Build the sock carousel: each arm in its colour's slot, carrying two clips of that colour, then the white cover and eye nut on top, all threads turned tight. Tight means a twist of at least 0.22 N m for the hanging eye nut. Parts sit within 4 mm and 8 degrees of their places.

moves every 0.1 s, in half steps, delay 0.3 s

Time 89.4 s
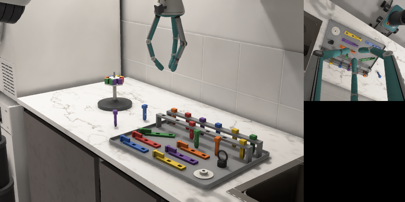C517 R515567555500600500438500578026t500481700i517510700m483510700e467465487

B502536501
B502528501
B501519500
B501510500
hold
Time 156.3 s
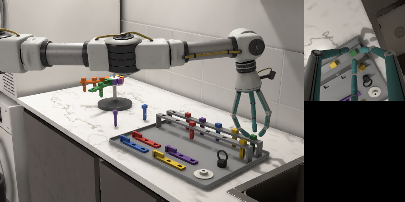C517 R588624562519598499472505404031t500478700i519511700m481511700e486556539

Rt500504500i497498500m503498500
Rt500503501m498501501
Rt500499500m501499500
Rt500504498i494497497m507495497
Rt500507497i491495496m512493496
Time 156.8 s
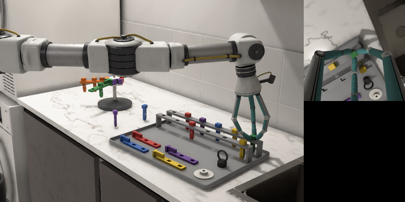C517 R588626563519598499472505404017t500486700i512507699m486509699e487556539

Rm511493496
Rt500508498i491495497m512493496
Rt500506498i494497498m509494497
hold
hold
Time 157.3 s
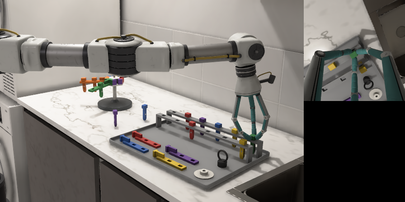C517 R588626563519598499472505404014t500486698i510506698m488508699e487557539

hold
R493474501
R493448501
R489408504
R483384507500502500500
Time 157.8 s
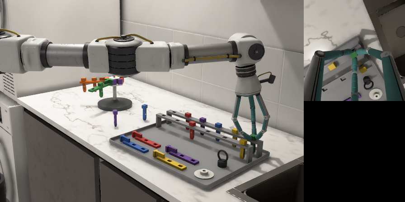C517 R588626563519598499472505404014t500486698i510506698m488508699e487556539

R465380521500506500500m508493496
R445396536502514501500
R416426555501522503500e482472449
R394454569503528504500
R379476579503532504500
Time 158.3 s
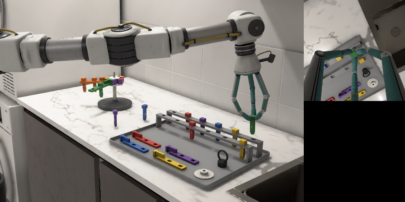C517 R585606565519598499469505405014t500486698i510506698m488508699e486547537

R374488586503536504500t500507498i493497498m510492496
R374490586503536504500t500509498i492496498m511491496
R373492588503536504500t500510497i490495497m513490495
R373492588503536504500
R372492585503536504500i491495497
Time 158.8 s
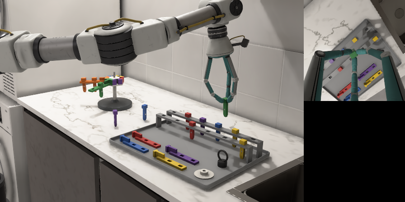C517 R562600580518598497449506414014t500487698i510506698m488508698e482546525

R372492585503536504500
R373490588503536504500e505492518
R374490586503538504500
R374490586503538504500
R374492586501538503500
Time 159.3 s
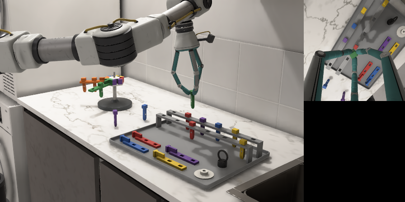C517 R536599597516599494429507430013t500487699i510506699m488508699e482546526

R374492586501536503500
R373492588501536503500
R373490588501536503500
R373490588502536501500e509474569
R374492586500536500500e505460573
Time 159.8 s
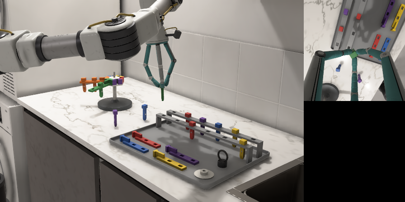C517 R511598614513599492413507451013t500487699i510506699m488508699e484543535

R374492586500536500500e503462577
R374492586500536500500e500466587
R374492586502538501500e493458592
R374492586500538500500e488456599
R374490586500538500500e484460603
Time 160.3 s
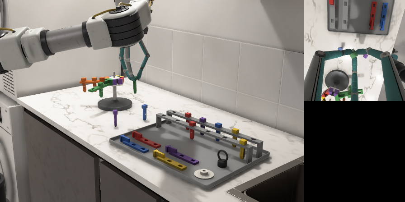C517 R485596632511599489404507474013t500487699i510506699m488508699e486537552

R374492586500536500500e482474607
R378494583500534500500e478480605
R387494578500530500500i492496497m513489494e475482599
R408500562500522500500
R432510545500514500500
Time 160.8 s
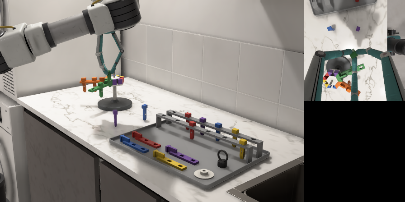C517 R460595649508599486400508499013t500487699i510506699m488508699e482529575

R458522527
R476528513
R487522505
R493512501502500501500
hold
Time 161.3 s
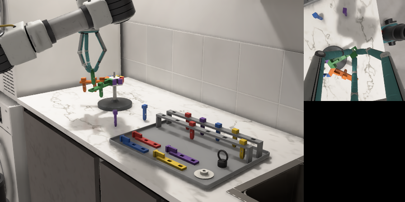C517 R446598658507599485401508510013t500487699i510506699m488508699e478528587

hold
R497498501
hold
hold
hold
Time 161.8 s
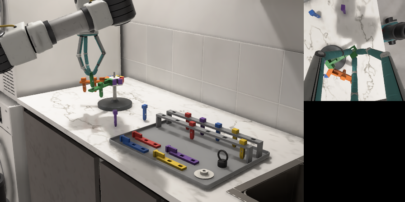C517 R446600658506599486401508510013t500487699i510506699m488508699e478529587

R500500500
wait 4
R497500501495502497500
R497502501491504496500
R496506503489504495500
R496510503
R497512501
